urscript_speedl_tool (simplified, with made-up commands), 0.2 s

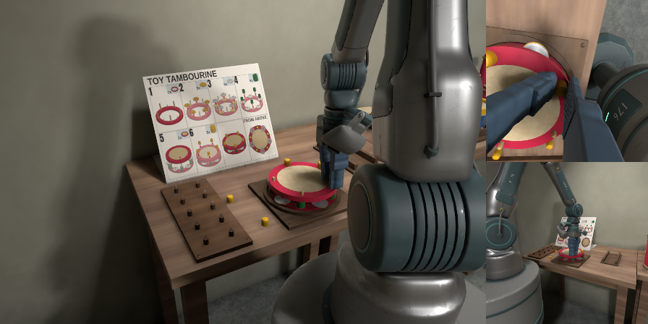R 205 424 681, 3 99 -10, 28 -11 -95, 15. Camera 491, -1 48 88, 100 1 0

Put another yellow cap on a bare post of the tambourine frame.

speedl(in_tool([0.000, -0.001, -0.002, 0.00, 0.00, 0.00]), a=5)
rq_move(201)
